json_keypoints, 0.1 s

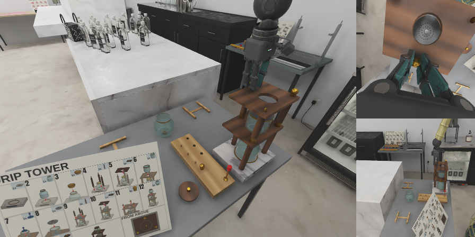R 516 -505 1116, -4 -11 -99, 45 89 -12, 17. Camera 480 78 1382, 39 -67 -64, -87 -50 0
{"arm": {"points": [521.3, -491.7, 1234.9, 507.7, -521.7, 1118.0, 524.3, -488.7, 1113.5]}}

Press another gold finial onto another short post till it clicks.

{"arm": {"points": [521.5, -491.9, 1234.2, 511.7, -514.3, 1116.3, 520.6, -496.6, 1113.9]}}
